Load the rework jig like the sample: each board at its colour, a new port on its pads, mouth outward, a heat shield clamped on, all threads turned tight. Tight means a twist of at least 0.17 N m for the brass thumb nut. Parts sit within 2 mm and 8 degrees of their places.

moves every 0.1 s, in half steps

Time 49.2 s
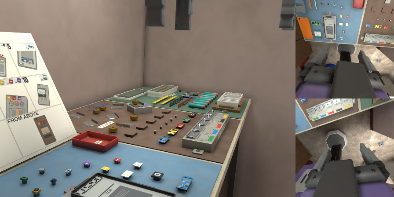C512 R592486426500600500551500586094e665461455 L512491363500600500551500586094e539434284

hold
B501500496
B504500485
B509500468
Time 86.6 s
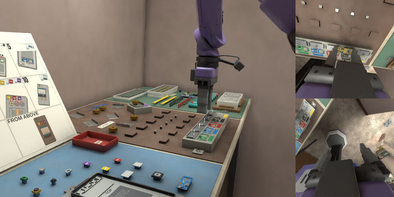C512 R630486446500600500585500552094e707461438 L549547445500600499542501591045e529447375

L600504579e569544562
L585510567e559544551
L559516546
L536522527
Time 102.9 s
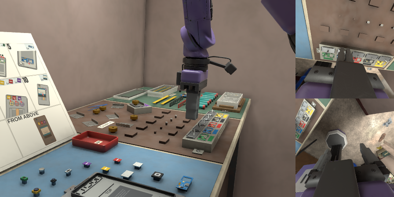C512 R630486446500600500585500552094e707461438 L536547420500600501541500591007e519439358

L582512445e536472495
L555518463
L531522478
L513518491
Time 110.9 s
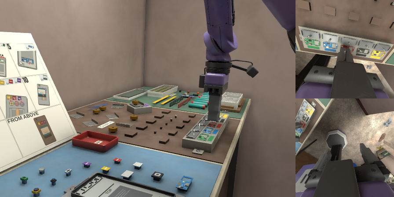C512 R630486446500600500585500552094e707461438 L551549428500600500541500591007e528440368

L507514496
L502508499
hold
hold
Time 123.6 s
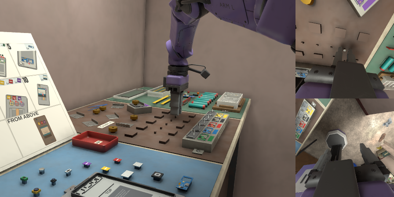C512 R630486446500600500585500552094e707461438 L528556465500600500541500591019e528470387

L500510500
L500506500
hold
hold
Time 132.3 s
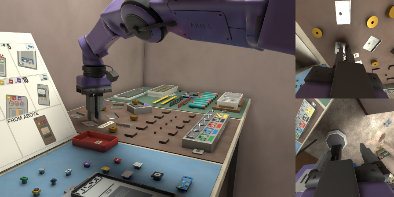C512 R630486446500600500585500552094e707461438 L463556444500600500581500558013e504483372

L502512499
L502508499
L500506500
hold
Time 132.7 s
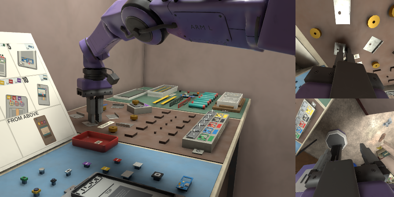C512 R630486446500600500585500552094e707461438 L464558444499600500582501558013e504484373

L500502500
L500500500500500500487
hold
hold
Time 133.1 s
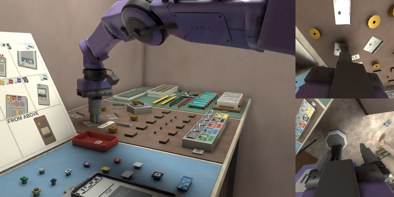C512 R630486446500600500585500552094e707461438 L464559444500600500582501558000e504484373

hold
L500498500
L500486500
L500472500500504500500
L501446497500510500500
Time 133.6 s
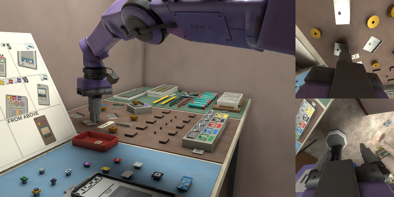C512 R630486446500600500585500552094e707461438 L464557444500600500582501557000e504483373

L506426495500516500500
L521424489500522500500
L543438478499526498500e477434451
L571462462499534498500
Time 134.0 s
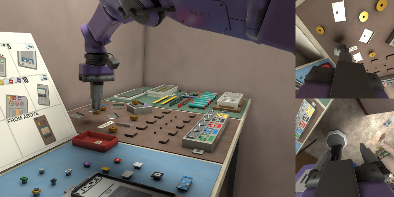C512 R630486446500600500585500552094e707461438 L466546442499600500587501549000e502474368

L597480449499540498500
L617490439500546500500
L629496431500550500500
L632498429499554498500e481454422
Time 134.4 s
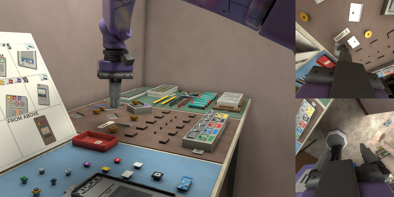C512 R630486446500600500585500552094e707461438 L482544434499600500596501527000e498463355

L634500428499556498500e485466429
L633500431499556498500e487476439
L633500431499556498500
L633500431499554498500
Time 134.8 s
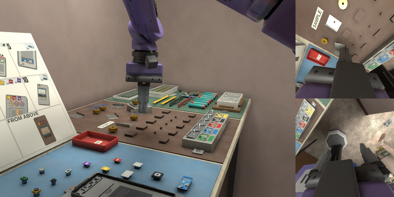C512 R630486446500600500585500552094e707461438 L503544423499600500600501497000e496458345

L633500431499552498500
L630500430499546498500e504482476
L629502431499542498500e505482484
L616504437499534498500e508486494
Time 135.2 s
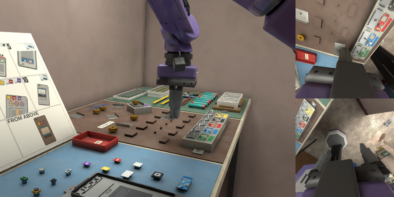C512 R630486446500600500585500552094e707461438 L524544412500600500596500471000e496454340

L598506446499528498500e510486502
L571512462e510492511
L546518477499510498500e505498513
L523518488e502504513
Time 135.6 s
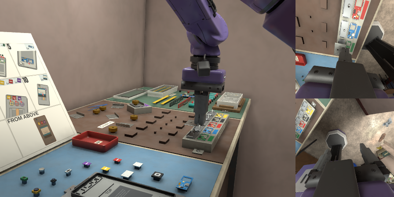C512 R630486446500600500585500552094e707461438 L537545405500600500591500459000e498452341

L511516495e500506509
Le501504506
hold
L500502500
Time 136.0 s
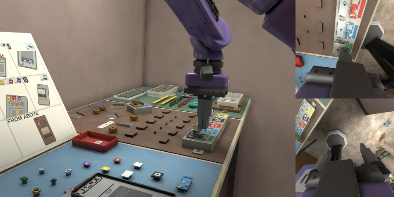C512 R630486446500600500585500552094e707461438 L538547404500600500591500459000e498453342

hold
hold
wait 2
L501506497
L501514497
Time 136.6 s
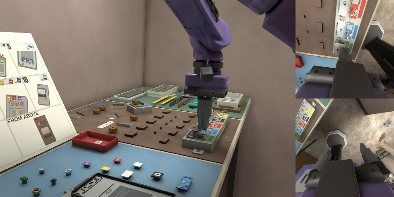C512 R630486446500600500585500552094e707461438 L538548404501600500591499459000e498453342

L501520497
L500522500
L500520500
L500514500
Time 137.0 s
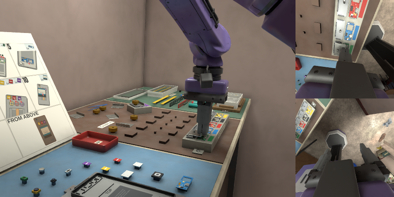C512 R630486446500600500585500552094e707461438 L538551404501600500591500459000e498454344

L499508498499500503500
hold
hold
L499502498500500500500
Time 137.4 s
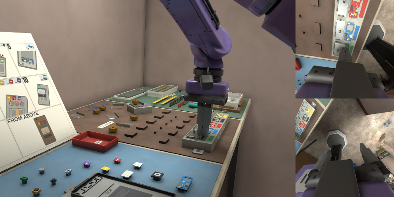C512 R630486447500600500585500552094e707461438 L538552404499600500591500459000e498454345

hold
hold
hold
L499500498500500500510
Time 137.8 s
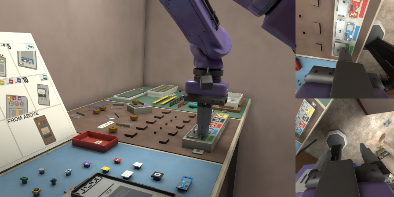C512 R630486447500600500585500552094e707461438 L538552404500600500591500458001e498454344

L499500498500500500509
hold
hold
L501498502
L501496502
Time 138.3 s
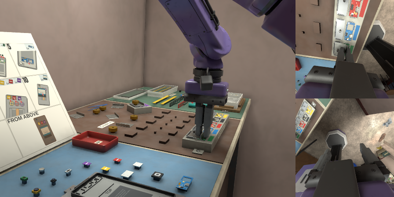C512 R630486446500600500585500552094e707461438 L538552404500600500591500458008e498454344

L500488500
L500478500500502500500e496498488
L498468501500508500500
L493460504500518500500
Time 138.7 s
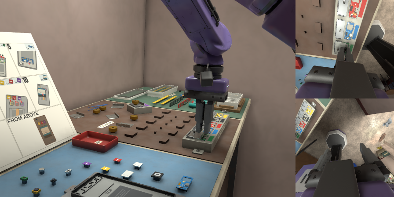C512 R630486446500600500585500552094e707461438 L538549404500600500591500457008e498453343

L474462515500532500500
L449472532500544500500
L421484549500562500505
L399492562500580500500e473554500
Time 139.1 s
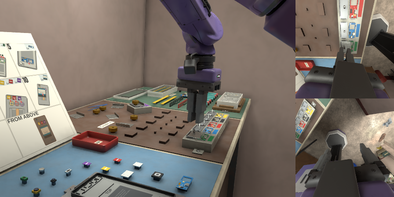C512 R630486446500600500585500552094e707461438 L532544408500600500579500439013e496455340

L386498571500596500500
L379500575500608500500
L377500575501612502500
L377500575501614502500e489556532
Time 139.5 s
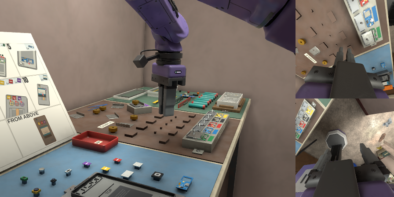C512 R630486446500600500585500552094e707461438 L516544418501600500543500410013e492464342

L379500575501608502500e495554538
L380502574501600502500e500554549
L388506567501584502500
L405512557501566502500
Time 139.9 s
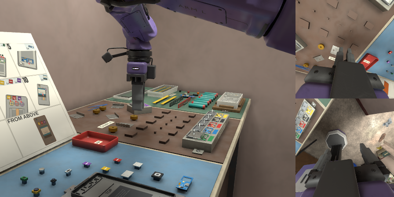C512 R630486446500600500585500552094e707461438 L495544431500600499481499402013e492472349

L432526543501544502500
L458544528503524501500
L479554515
L490552507
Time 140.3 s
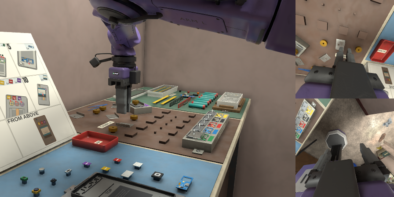C512 R630486446500600500585500552094e707461438 L486549437500600499462500407013e493478355

L496538502
L500524500
L501514502
hold
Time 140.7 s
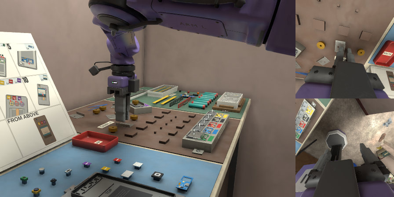C512 R630486446500600500585500552094e707461438 L485555437500600500462500408013e493480356

L500504500
hold
hold
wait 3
L500506500
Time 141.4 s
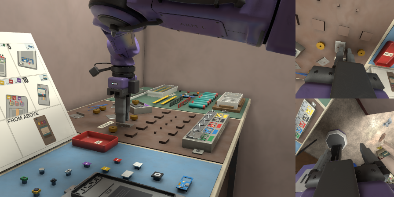C512 R630486446500600500585500552094e707461438 L485555437500600500462500408013e493480356

L502512499
L502518499
L502518499
L502514499
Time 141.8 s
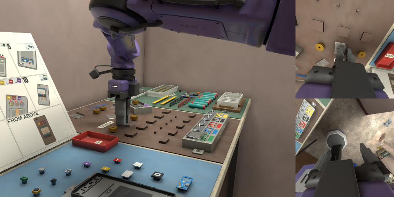C512 R630486446500600500585500552094e707461438 L486557437500600500462500408013e493481356

L502510499
hold
hold
hold
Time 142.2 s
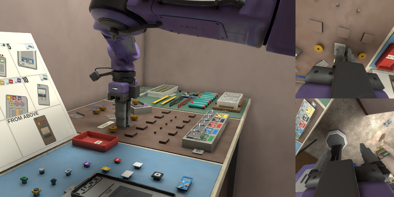C512 R630486446500600500585500552094e707461438 L486559437500600500462500408013e493481356

L500500500500498500487
hold
hold
hold
L500498500
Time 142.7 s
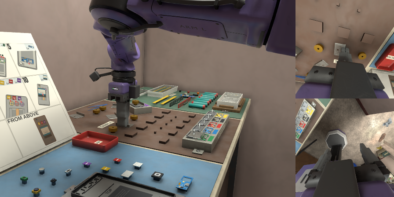C512 R630486446500600500585500552094e707461438 L486559437500600500463500407000e493481356

L500488500500498500500
L500472500500494500500e498492492
L502446499500482500500e498482492
L507424496500470500500
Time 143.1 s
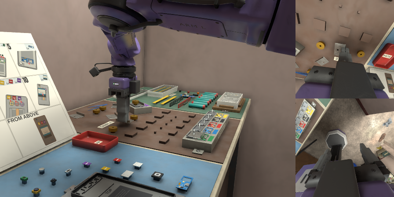C512 R630486446500600500585500552094e707461438 L486555437500600500466500406000e493480355

L522424491500454500500
L546438484500444500500
L579462474499430498500
L605480465499418498500
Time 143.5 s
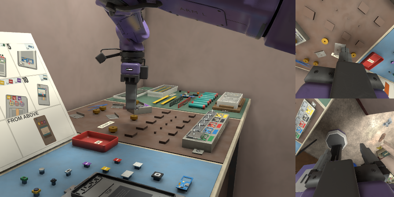C512 R630486446500600500585500552094e707461438 L492545435500600501493501400000e493473352

L625492459497406499500e509448482
L636498454497398499500e514446488
L639500452499396498500e521444496
L641502451499396498500e529438503
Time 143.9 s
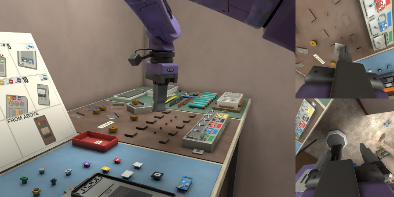C512 R630486446500600500585500552094e707461438 L515544427500600500551501414000e495464350

L641502451499402498500e537436511
L639502452499410498500e543436519
L626502457499426498500e545444522
L609506463499442498500e541454524
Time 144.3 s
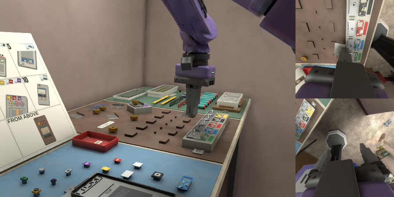C512 R630486446500600500585500552094e707461438 L536544420500600500585501447000e501454352

L578512472499462498500e531472522
L549518482499478498500e522488521
L525520492e510500515
L510516497e503504510
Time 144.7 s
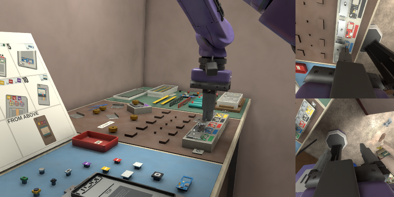C512 R630486446500600500585500552094e707461438 L544547417500600500591500458000e505450355

Le501504506
L502504499
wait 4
L500500500
hold
hold
L500506500
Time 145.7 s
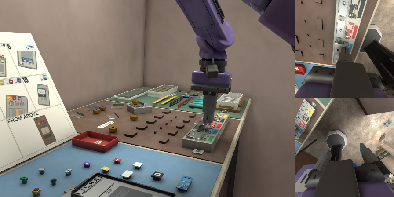C512 R630486446500600500585500552094e707461438 L544547417500600500591500458000e505451356

L500514500
L500520500
L500522500
L500518500
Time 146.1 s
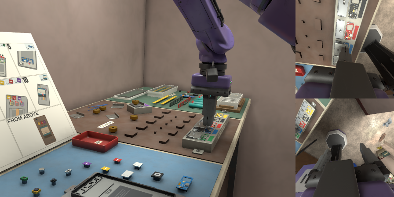C512 R630486446500600500585500552094e707461438 L544550417500600500591500458000e505452357

L500512500
L499508498501500502500
hold
hold
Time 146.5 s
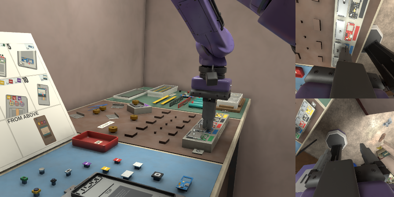C512 R630486446500600500585500552094e707461438 L544552417500600500591500458000e506452358

hold
hold
L502500499500500500510
L502500499500500500509
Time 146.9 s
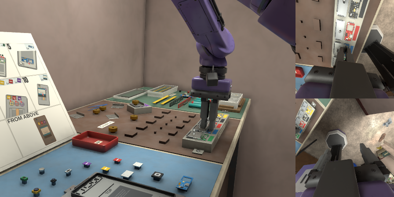C512 R630486446500600500585500552094e707461438 L544552417500600500591500458010e506452358

L500500500
hold
L500498500
L500496500
L500488500
L500474500e496496488
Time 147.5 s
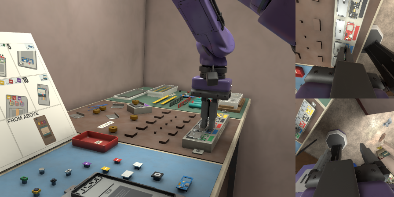C512 R630486446500600500585500552094e707461438 L544551417500600500591500458008e506452357

L500462500
L500452500
L500456500
L500470500
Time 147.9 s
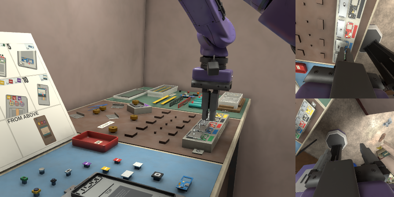C512 R630486446500600500585500552094e707461438 L544546417500600501591501458008e505450354

hold
hold
hold
hold
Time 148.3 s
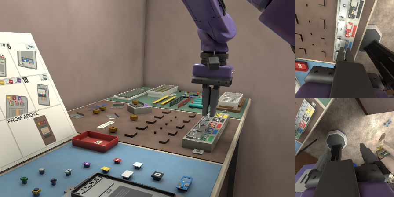C512 R630486446500600500585500552094e707461438 L544543417500600500591500458008e506449354

B504500500
B515500499
B530500497
L496504504497500499500 B544500495
